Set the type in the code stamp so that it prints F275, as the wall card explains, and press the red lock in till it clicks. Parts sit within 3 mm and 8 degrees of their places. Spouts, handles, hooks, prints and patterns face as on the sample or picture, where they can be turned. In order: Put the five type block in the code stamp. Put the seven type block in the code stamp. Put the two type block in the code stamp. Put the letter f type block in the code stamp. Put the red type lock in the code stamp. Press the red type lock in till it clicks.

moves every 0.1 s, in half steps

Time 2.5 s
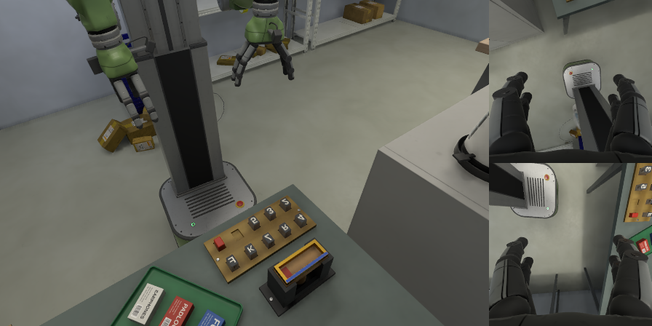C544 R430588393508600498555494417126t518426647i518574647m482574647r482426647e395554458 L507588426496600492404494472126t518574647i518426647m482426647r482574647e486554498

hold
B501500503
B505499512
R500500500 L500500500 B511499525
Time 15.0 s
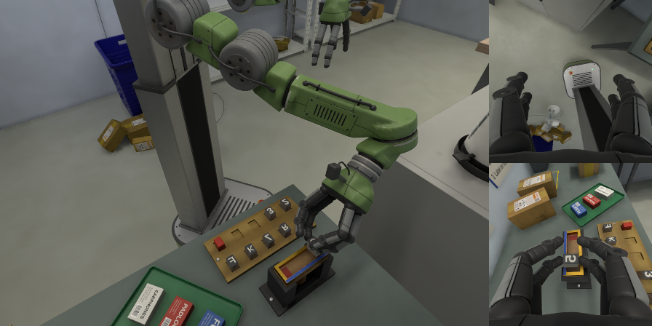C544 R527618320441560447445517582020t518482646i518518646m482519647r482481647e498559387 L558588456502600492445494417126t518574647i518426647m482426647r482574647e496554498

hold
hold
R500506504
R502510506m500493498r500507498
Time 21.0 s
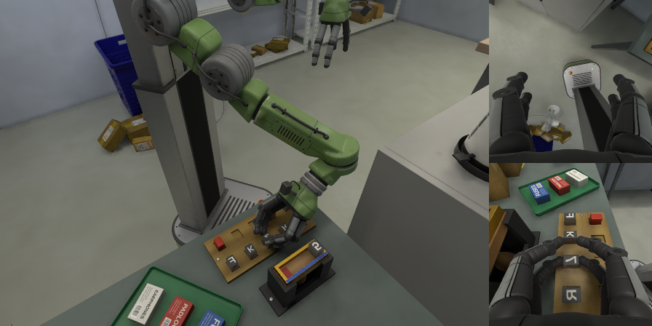C544 R506644338434560456444500583013t518486645i518514645m482519646r482481646e486568393 L559588456502600492445494417126t518574647i518426647m482426647r482574647e496554498

Ri500491497e498508502 Le500498500
Rt500495502i500506503m500499500r500500501
hold
Rm500498500
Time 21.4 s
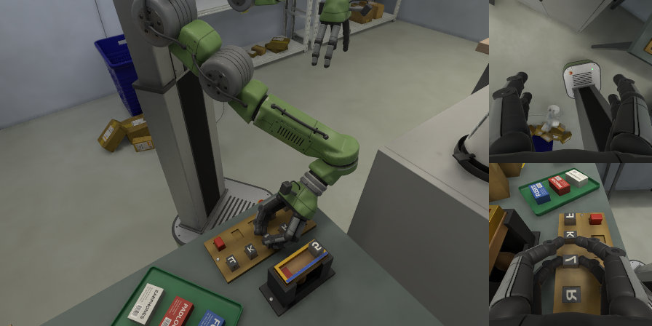C544 R506644338434560456444500583016t518483646i518516646m482520647r482480647e486569394 L559588456502600492445494417126t518574647i518426647m482426647r482574647e496554498

Rr500502500
Rm500497500r500503499
hold
Rr500504499
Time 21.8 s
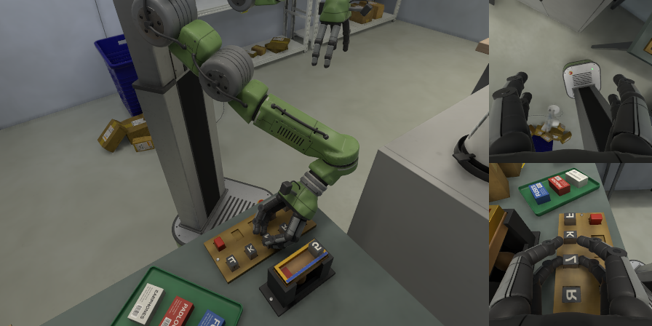C544 R506644338434560456444500583019t518482646i518518647m482520647r482480647e486569394 L559588456502600492445494417126t518574647i518426647m482426647r482574647e496554498

R498482502m500496499
R498456502r500504499
R502432498498494500500
R504416496496486498500m500495499r500505499
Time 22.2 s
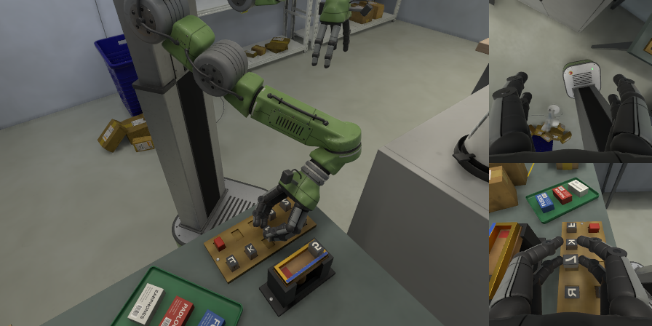C544 R507633337436561453442501581019t518482646i518518647m482520647r482480647e483567395 L559588456502600492445494417126t518574647i518426647m482426647r482574647e496554498

R509410489494476494500
R515414481489470493500m500495498r500505498
R524422468487468493500
R535430453487468491500r500506498
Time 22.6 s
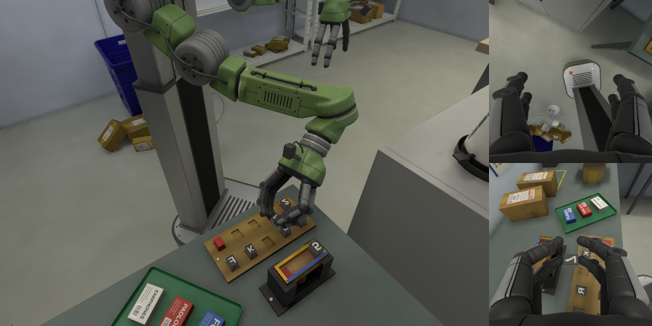C544 R512615331452560436426511566019t518482646i518518647m482520647r482481647e473562400 L558588456502600492445494417126t518574647i518426647m482426647r482574647e496554498

R548440440485468489500m500494498
R555452432483468489500
R557466426481468489500
R557480426479470489500r500506498
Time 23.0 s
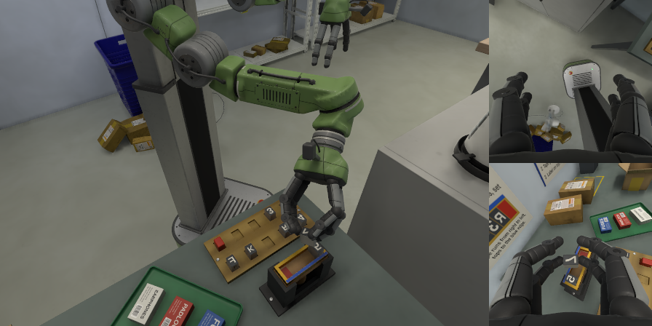C544 R524606315473554420414524545019t518482646i518518647m482519647r482481647e472563400 L559588456502600492445494417126t518574647i518426647m482426647r482574647e496554498

R553490432479470489500m500493498
R548496438479468491500r500507498
R537500451479466493500
R526502466479466493500
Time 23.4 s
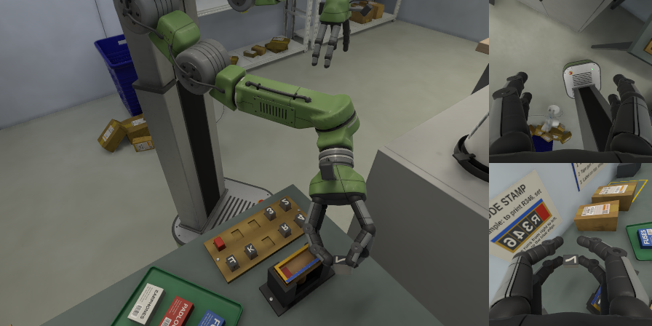C544 R535605302496542410408533520019t518482646i518518647m482519647r482481647e473567398 L559588456502600492445494417126t518574647i518426647m482426647r482574647e496554498

R513504481479468493500
R502502494480468495500r500507498
R494502502480468497500m500492497
R494502504478468498500r500508498
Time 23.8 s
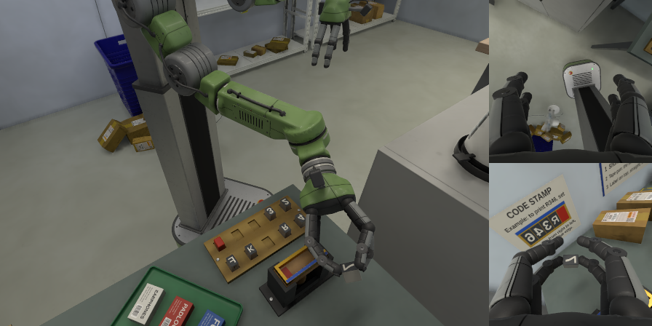C544 R536604301518528406407537493020t518482646i518518647m482519647r482481647e464570403 L558588456502600492445494417126t518574647i518426647m482426647r482574647e496554498

R496504504478468500500
R496502502478470502500m500492498
R496502502478470504500
R496500502478470506500
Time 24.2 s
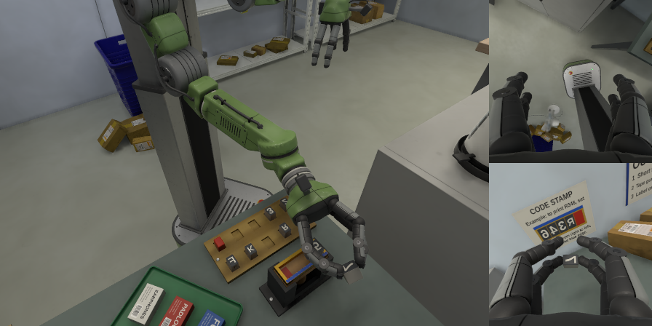C544 R536605301539514409411531466020t518482646i518518647m482519647r482481647e458574408 L559588456502600492445494417126t518574647i518426647m482426647r482574647e496554498

R498498502481470509500
R498500502483470513500m500491497r500509497
R498504500487474513500
R498500500491480511500
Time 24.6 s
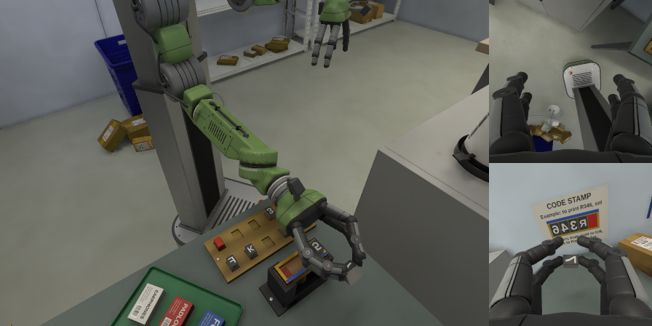C544 R536605301555509417417520448020t518482646i518518647m482519647r482481647e456581412 L558588456502600492445494417126t518574647i518426647m482426647r482574647e496554498

R500496500493482509500
R500498502491482509500
R496500504489478509500r500510497e506500502
R493502509487474513500m500490497
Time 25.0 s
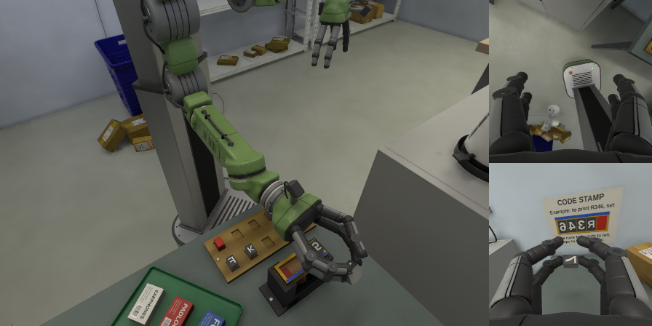C544 R537604302567508426425509434020t518482646i518518647m482519647r482481647e456586414 L559588456502600492445494417126t518574647i518426647m482426647r482574647e496555498

R491494511483470515500
R489504515485468517500
R489500515487470517500
R489502517487470519500
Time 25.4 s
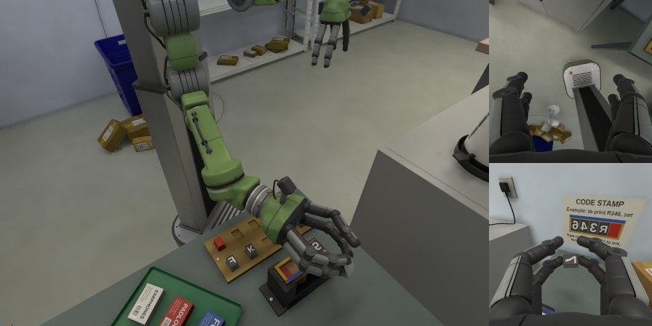C544 R535604305579509440440494420020t518482646i518518647m482519647r482481647e459584413 L558588456502600492445494417126t518574647i518426647m482426647r482574647e496554498

R487502517487470519500
R485502519489470519500r500511497
R485502521491470521500
R486502523493470521500m500489497
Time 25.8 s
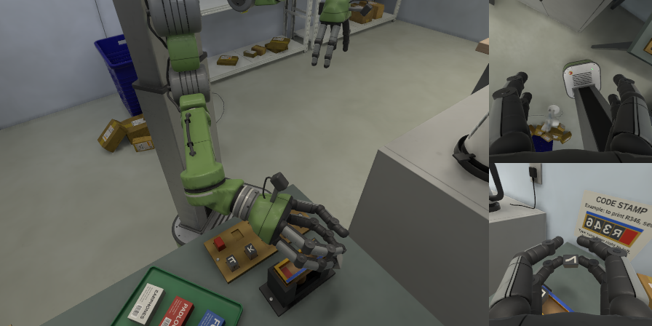C544 R533605310590519460464478409020t518482646i518518647m482519647r482481647e461584410 L558588456502600492445494417126t518574647i518426647m482426647r482574647e496554498

R486504523498470522500
R485506521498470522500r500511496
R485506519499468520500
R485510519501468520500
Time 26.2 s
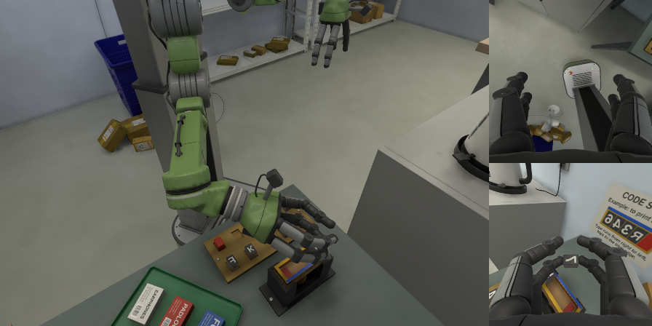C544 R529608315592533481489473404020t518482646i518518647m482519647r482481647e462584404 L558588456502600492445494417126t518574647i518426647m482426647r482574647e496554498

R487510517501468520500
R489510515501468520500m500488496
R491510513503466518500
R493510513503466516500r500511496
